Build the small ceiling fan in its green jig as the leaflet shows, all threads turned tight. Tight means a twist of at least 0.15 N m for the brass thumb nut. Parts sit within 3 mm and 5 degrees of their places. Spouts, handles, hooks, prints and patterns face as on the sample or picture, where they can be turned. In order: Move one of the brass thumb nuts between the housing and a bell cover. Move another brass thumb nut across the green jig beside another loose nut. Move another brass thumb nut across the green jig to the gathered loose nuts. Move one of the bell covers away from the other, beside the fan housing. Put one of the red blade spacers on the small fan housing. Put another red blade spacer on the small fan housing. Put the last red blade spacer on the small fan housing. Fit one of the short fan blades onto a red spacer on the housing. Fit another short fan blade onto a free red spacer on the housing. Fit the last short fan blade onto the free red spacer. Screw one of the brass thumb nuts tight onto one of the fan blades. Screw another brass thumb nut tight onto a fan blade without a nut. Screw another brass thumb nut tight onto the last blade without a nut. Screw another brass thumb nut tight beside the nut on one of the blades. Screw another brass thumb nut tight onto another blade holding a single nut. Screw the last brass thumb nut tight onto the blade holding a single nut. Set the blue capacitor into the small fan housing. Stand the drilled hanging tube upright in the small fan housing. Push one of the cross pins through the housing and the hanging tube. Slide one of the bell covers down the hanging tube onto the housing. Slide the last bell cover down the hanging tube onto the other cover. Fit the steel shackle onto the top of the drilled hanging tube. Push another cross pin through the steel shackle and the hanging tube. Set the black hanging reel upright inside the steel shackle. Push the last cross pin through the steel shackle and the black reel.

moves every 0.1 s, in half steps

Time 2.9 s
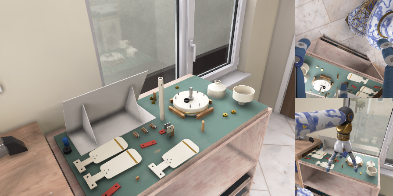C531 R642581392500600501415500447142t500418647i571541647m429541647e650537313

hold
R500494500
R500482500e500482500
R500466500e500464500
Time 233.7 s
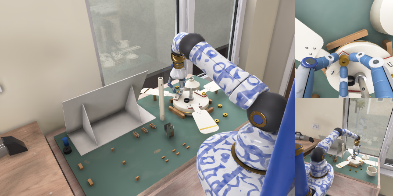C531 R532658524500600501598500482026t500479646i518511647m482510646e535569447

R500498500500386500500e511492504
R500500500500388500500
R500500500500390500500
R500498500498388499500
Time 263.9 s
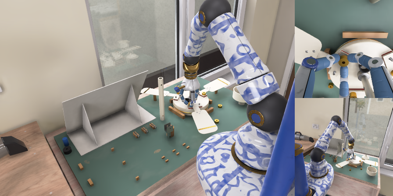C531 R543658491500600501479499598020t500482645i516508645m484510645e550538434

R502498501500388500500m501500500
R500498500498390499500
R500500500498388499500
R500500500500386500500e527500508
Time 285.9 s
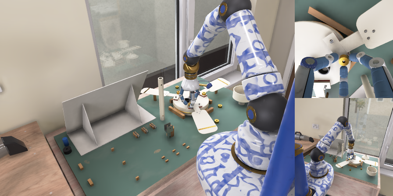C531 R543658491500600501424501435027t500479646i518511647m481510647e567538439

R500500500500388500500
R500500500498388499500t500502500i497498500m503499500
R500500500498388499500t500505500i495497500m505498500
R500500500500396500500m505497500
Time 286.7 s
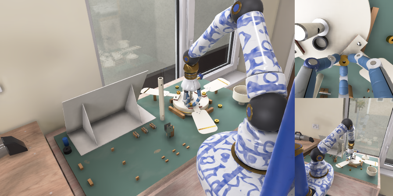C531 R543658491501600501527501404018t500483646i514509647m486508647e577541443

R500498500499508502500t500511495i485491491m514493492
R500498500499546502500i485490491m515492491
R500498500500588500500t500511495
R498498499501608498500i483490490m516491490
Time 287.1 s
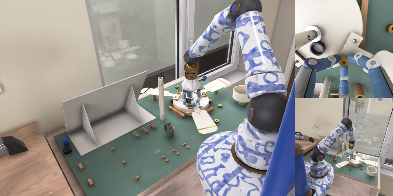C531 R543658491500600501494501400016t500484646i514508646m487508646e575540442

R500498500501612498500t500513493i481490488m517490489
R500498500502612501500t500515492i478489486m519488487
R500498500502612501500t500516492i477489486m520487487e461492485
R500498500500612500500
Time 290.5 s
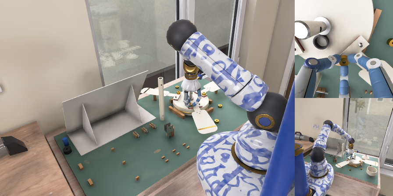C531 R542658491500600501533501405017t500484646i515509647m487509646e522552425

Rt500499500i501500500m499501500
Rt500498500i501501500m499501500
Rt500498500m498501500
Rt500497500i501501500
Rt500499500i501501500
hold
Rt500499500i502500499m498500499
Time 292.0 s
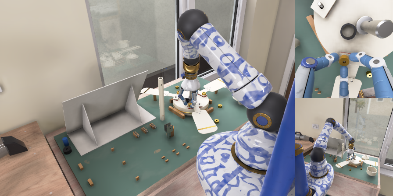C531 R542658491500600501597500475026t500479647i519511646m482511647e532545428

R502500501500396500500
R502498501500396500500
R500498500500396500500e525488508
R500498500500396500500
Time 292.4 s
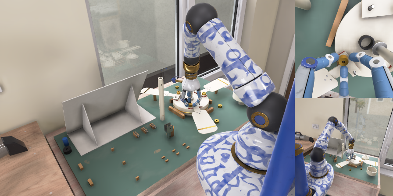C531 R543658491500600501581499558026t500479647i519511646m482511647e538541430

R501500498500396500500
R500500500500396500500
R500500500498396499500
R500500500498396499500
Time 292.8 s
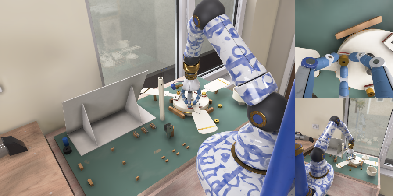C531 R543658491500600501528499596026t500479647i519511646m482511647e545539432

R500498500500394500500t500503500i498499500m502498500
R500498500500396500500t500505500i496498500m504497500
R500500500500402500500t500505500
R500500500500438500500t500505500i496498500m504498500
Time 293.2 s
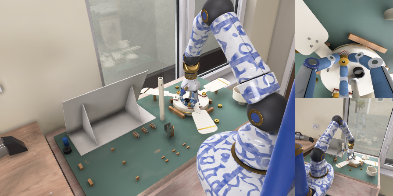C531 R543658491500600501446499584020t500482647i516509646m484509647e552538434

Rt500500499i496498501m501500500
Rt500508496i493496496m509496495
Rt500514493i486491491m517491490
R500500500498502499500t500515493i486491490m518491490
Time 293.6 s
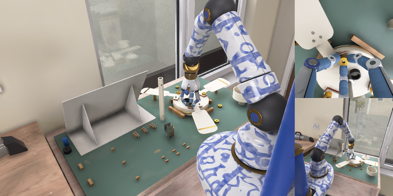C531 R543658491500600502438499578017t500483647i514508646m485508646e553537435

R500498500500518500500t500512494i488493492m515492491
R500498500500534500500t500512494i487492492m515492491
R500498500500546500500t500513494
R498498499500552500500i485493492m514490491
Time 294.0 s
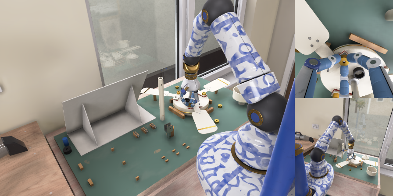C531 R543658491501600501452500588016t500484646i514507646m487509646e551538434

R498498499502556501500i485495492
R498498499502556501500t500512494i484496492m513488492
R500498500500556500500t500514493i482495490m515487490
R500498500500556500500t500515492i480494489m517485488
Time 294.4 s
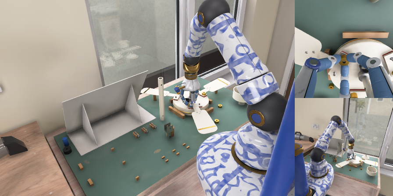C531 R543658491500600501496499600015t500485646i515506645m487509646e547539433

R500498500500556500500t500512494i484497492m513487491
R498498499500556500500m512487491
R498498499500556500500t500513494i481496491m514485490
R500498500502556501500t500515492i479495489m516483488
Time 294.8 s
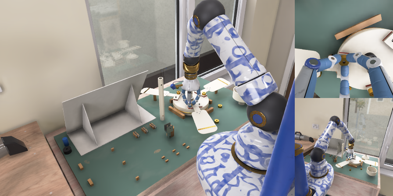C531 R543658491500600501537499593015t500485646i515506645m487510646e544540432

R500498500502556501500t500517491i477495487m518482486
R500498500500554500500m518481486
R498498499500542500500t500516491i476496487
R500498500500526500500i476497487
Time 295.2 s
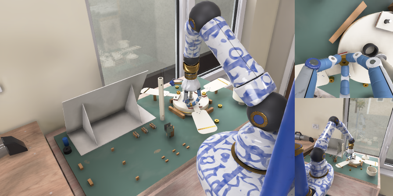C531 R542658491500600501568499574015t500486646i515505645m488511646e540541431

R500498500500520500500m517479486
R500498500500520500500
R500498500500520500500i475499487m516478486
R501498498500518500500
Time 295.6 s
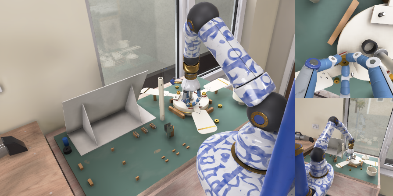C531 R542658491500600501577499563015t500486645i515505645m488511646e539541431

R501498498500518500500i474500487m515477485
R501498498500520500500
R500500500500498500500t501515492i474501487m515476485
hold
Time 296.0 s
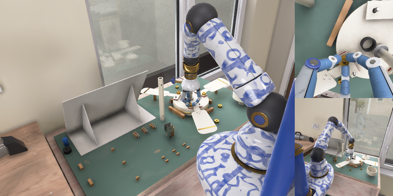C531 R542658491500600501582499558015t500486645i514505645m488511646e538541431

hold
Rt501515492i474501487m515475485
R501498498
Rt501513494i479497489m517481487
Rt500506498i491499497m507492496
Rt500499500i500501500m499500500
Ri500501500m499500500
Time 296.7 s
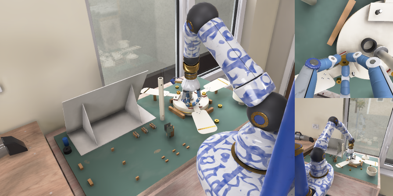C531 R542658491500600501580499560016t500485646i516505646m488512646e539541430

Rt500498500i501502500m498500500
Rt500498500m498500500
Rt500496500i502503500m496501500
Ri502503499
Ri502503499
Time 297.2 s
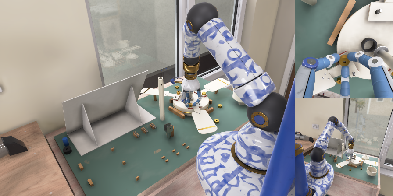C531 R542658491500600501581499559024t500481646i518508646m484513646e539541430

Rt500498500i501502500m498500500
Rt500498500i501502501m498499500
Rt500498500
R500500500i500502501m498499500
hold
Ri500501500m499499500
Rt500499500
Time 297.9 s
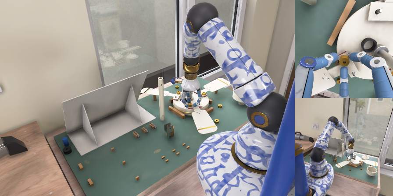C531 R542658491500600501581499559029t500478646i519511646m480512646e539541430

R500486500
R502470501
R513468501500492500500
R526478504500482500500
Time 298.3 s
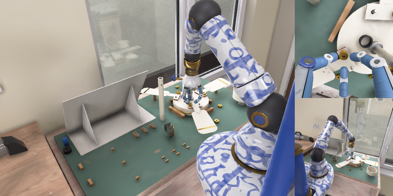C531 R544653491500600501578499562030t500477646i520512646m480512646e540539429

R546488509500472500500
R563494514500466500500i501500500m499500500
R576502521500466500500
R582508526500464500500t500499500m499501500
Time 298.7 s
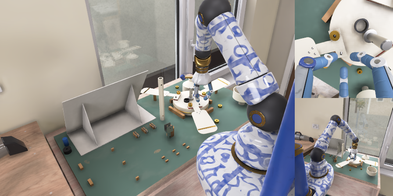C531 R556652494500600501564499577031t500477646i520512646m480512646e548537432

R585512531500462500500i501501500
R586516532500462500500
R580518531500466500500
R575520529500466500500
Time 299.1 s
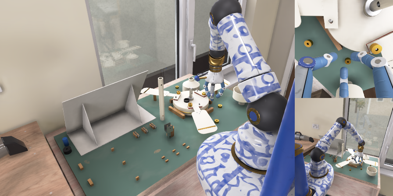C531 R576656501500600501537499593032t500476646i521512646m479512646e559540440

R560520523500470500500
R547518518502474501500t500499500i501500500m499500500
R534520513502478501500
R525522508501482498500
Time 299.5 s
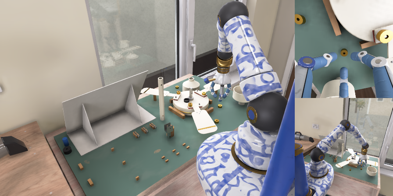C531 R585661505500600501520499598034t500475646i522512646m479512647e567544445

R513524505501490498500
R504522501
R500516500
hold
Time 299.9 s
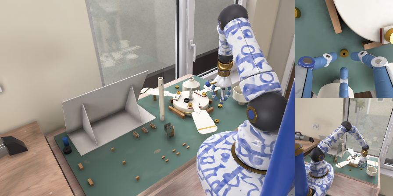C531 R586665506501600501517499599034t500475646i522512646m478512647e568547447

hold
hold
R500512500
R500524500499498502500
R500532500
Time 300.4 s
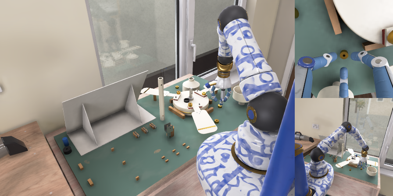C531 R586667506500600501516499599034t500475646i522512646m478512647e569549448

R500534500
R500528500
R500518500
R500508500
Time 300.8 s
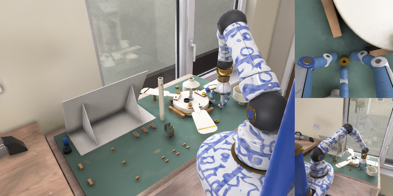C531 R586673506500600501516499599034t500475646i522512646m478512647e569552451

hold
R500500500
R500500500t500502500i498499500m502499500
Rt500507500i493496500m507496500
Ri495497500m505497500
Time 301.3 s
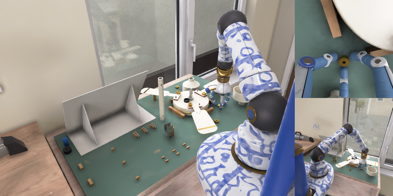C531 R586673506500600501516499599032t500476646i521512646m479512647e569553451

Rt500503499i495497498m505497498
Rt500507497i490495495m510494495
Rt500510496i486492493m514492493
hold
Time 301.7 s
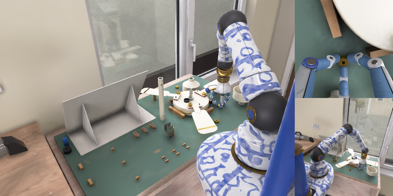C531 R586673506500600501516499599017t500483645i514508645m486508645e569553451

Ri489494495
hold
hold
R500482500
R499464502500498500500
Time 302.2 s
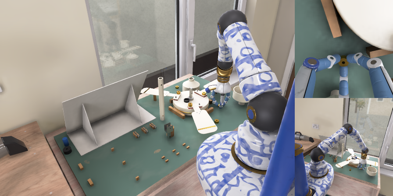C531 R586672506500600501516499599016t500483645i514507645m486508645e569552451

R489448513500490500500
R475440527500480500500
R460434542500472500500
R450434551500468500500
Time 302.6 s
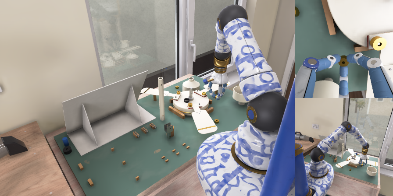C531 R581660511500600501503499600016t500483645i514507645m486508645e568548447

R438444555500466500500
R427460555500466500500
R432480548500470500500
R437492540500472500500
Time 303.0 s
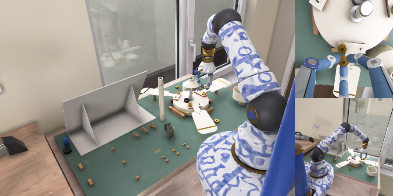C531 R567651522500600501479499598016t500483645i514507645m486508645e563551449

R452502529500476500500
R466508521502482501500
R480516512502488501500
R492520503
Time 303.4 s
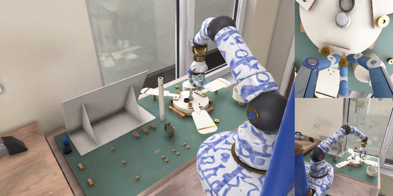C531 R559652527500600501465499594016t500483645i514507645m486508645e561557452

R497512501i489496495
R500504500
hold
hold
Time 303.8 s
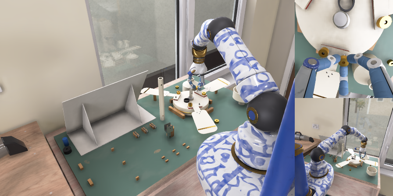C531 R559654527500600501465499594016t500484645i513508645m486508645e561558453

hold
R501502498
R501504498
R500506500
R500508500
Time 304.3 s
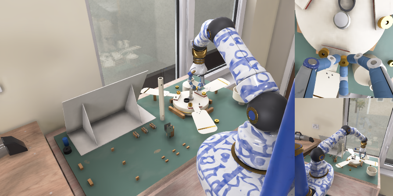C531 R559655527500600501465499594016t500484645i513508645m486508645e561558453

R500508500
R500508500
R500508500
R500508500
